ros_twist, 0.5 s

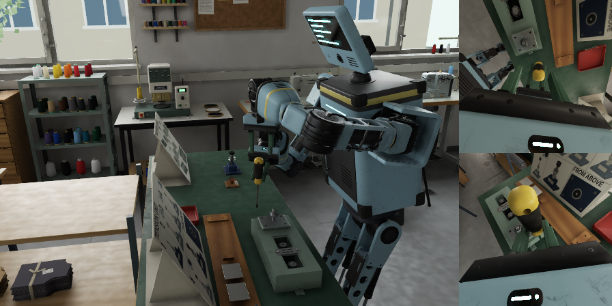R 402 45 1059, 38 70 -61, 89 -45 4, 28. L 404 84 1177, 0 1 -100, 87 -50 0, 54. Base. Camera 711 1286 1619, -15 -93 -34, -99 17 -2

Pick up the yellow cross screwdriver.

right_twist: {linear: {x: -0.019, y: 0.028, z: 0.016}, angular: {x: 0.15, y: -0.01, z: -0.08}}
right_gripper: {position: 0.017}
left_twist: {linear: {x: -0.018, y: -0.032, z: -0.003}, angular: {x: 0.00, y: 0.00, z: 0.00}}
left_gripper: {position: 0.054}
cmd_vel: {linear: {x: 0.000, y: 0.000}, angular: {z: 0.000}}
